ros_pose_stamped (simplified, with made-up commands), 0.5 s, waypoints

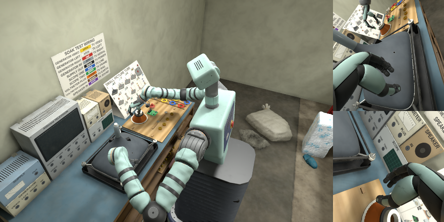R 562 -83 909, 1 0 -100, 91 41 1, 29, tips 13 18 104, 20 60 105, 5 60 105. L 390 301 928, 1 0 -100, -53 85 0, 28, tips 12 -19 105, 20 -60 105, 6 -60 105. Base. Camera -99 873 1868, 32 -71 -63, -91 -41 0
right_pose: {position: {x: 0.5618, y: -0.0826, z: 0.9094}, orientation: {x: 0.544, y: 0.839, z: 0.002, w: 0.002}}
right_gripper: {position: 0.0292}
right_thumb: {thumb_x: 0.0132, thumb_y: 0.0185, thumb_z: 0.1045}
right_index: {index_x: 0.0200, index_y: 0.0605, index_z: 0.1049}
right_middle: {middle_x: 0.0052, middle_y: 0.0600, middle_z: 0.1054}
left_pose: {position: {x: 0.3904, y: 0.3007, z: 0.9279}, orientation: {x: -0.276, y: 0.961, z: -0.001, w: 0.003}}
left_gripper: {position: 0.0285}
left_thumb: {thumb_x: 0.0125, thumb_y: -0.0190, thumb_z: 0.1046}
left_index: {index_x: 0.0202, index_y: -0.0598, index_z: 0.1053}
left_middle: {middle_x: 0.0056, middle_y: -0.0603, middle_z: 0.1050}
base: {forward: 0.0000, left: 0.0000, turn_left: 0.000}

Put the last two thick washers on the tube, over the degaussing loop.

right_pose: {position: {x: 0.5092, y: -0.1791, z: 0.8966}, orientation: {x: 0.565, y: 0.825, z: 0.000, w: 0.002}}
right_thumb: {thumb_x: 0.0130, thumb_y: 0.0183, thumb_z: 0.1042}
right_index: {index_x: 0.0200, index_y: 0.0601, index_z: 0.1054}
right_middle: {middle_x: 0.0051, middle_y: 0.0597, middle_z: 0.1051}
left_pose: {position: {x: 0.3693, y: 0.1079, z: 0.9256}, orientation: {x: -0.223, y: 0.975, z: -0.001, w: -0.003}}
left_gripper: {position: 0.0287}
left_thumb: {thumb_x: 0.0126, thumb_y: -0.0187, thumb_z: 0.1046}
left_index: {index_x: 0.0203, index_y: -0.0597, index_z: 0.1053}
left_middle: {middle_x: 0.0055, middle_y: -0.0609, middle_z: 0.1050}
base: {forward: 0.0000, left: 0.0001, turn_left: 0.000}
